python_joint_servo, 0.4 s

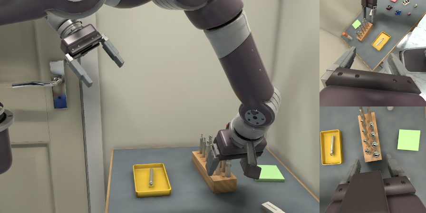R joints 26 66 9 74 -122 -39 53, 568 -304 873, 34 42 -84, 79 -61 1, 78. L joints -3 32 4 112 73 42 14, 484 22 1071, 20 -65 -73, -91 16 -39, 94. Torso joints 778. Camera -69 -622 1233, 74 61 -29, 64 -77 0
right.servo_j([0.454, 1.149, 0.154, 1.292, -2.127, -0.676, 0.920])
right.gripper.move(0.078)
left.servo_j([-0.054, 0.553, 0.065, 1.957, 1.274, 0.734, 0.247])
left.gripper.move(0.094)
torso.move(0.778)

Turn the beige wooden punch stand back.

right.servo_j([0.526, 1.000, 0.142, 1.404, -2.215, -0.740, 0.952])
left.servo_j([-0.054, 0.555, 0.064, 1.955, 1.273, 0.734, 0.249])
